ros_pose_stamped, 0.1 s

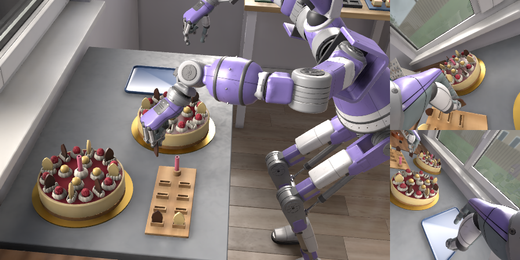R 477 -172 973, 0 0 -100, 94 34 0, 25, tips 15 19 125, 15 75 126, 6 43 74, -10 40 66. L 639 342 925, -1 0 -100, -92 -39 0, 0, tips 15 -36 125, 17 -52 126, 6 -44 68, -10 -41 60. Base. Camera 678 1414 1756, -11 -80 -59, -99 10 4
right_pose: {position: {x: 0.4773, y: -0.1724, z: 0.9727}, orientation: {x: 0.574, y: 0.819, z: -0.001, w: 0.001}}
right_gripper: {position: 0.0249}
right_thumb: {thumb_x: 0.0151, thumb_y: 0.0189, thumb_z: 0.1247}
right_index: {index_x: 0.0149, index_y: 0.0745, index_z: 0.1256}
right_middle: {middle_x: 0.0065, middle_y: 0.0432, middle_z: 0.0743}
right_ring: {ring_x: -0.0102, ring_y: 0.0403, ring_z: 0.0657}
left_pose: {position: {x: 0.6389, y: 0.3422, z: 0.9247}, orientation: {x: 0.835, y: -0.551, z: -0.003, w: 0.001}}
left_gripper: {position: 0.0000}
left_thumb: {thumb_x: 0.0146, thumb_y: -0.0365, thumb_z: 0.1249}
left_index: {index_x: 0.0165, index_y: -0.0519, index_z: 0.1257}
left_middle: {middle_x: 0.0065, middle_y: -0.0439, middle_z: 0.0676}
left_ring: {ring_x: -0.0098, ring_y: -0.0412, ring_z: 0.0601}
base: {forward: 0.0000, left: 0.0000, turn_left: 0.000}

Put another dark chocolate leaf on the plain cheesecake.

right_pose: {position: {x: 0.4772, y: -0.1726, z: 0.9723}, orientation: {x: 0.575, y: 0.818, z: -0.001, w: 0.001}}
right_gripper: {position: 0.0246}
right_thumb: {thumb_x: 0.0152, thumb_y: 0.0189, thumb_z: 0.1247}
right_index: {index_x: 0.0148, index_y: 0.0745, index_z: 0.1256}
right_middle: {middle_x: 0.0065, middle_y: 0.0434, middle_z: 0.0738}
right_ring: {ring_x: -0.0102, ring_y: 0.0403, ring_z: 0.0658}
left_pose: {position: {x: 0.6391, y: 0.3185, z: 0.9267}, orientation: {x: 0.786, y: -0.618, z: -0.003, w: 0.000}}
left_thumb: {thumb_x: 0.0150, thumb_y: -0.0443, thumb_z: 0.1227}
left_index: {index_x: 0.0172, index_y: -0.0458, index_z: 0.1242}
left_middle: {middle_x: 0.0064, middle_y: -0.0439, middle_z: 0.0675}
left_ring: {ring_x: -0.0098, ring_y: -0.0412, ring_z: 0.0600}
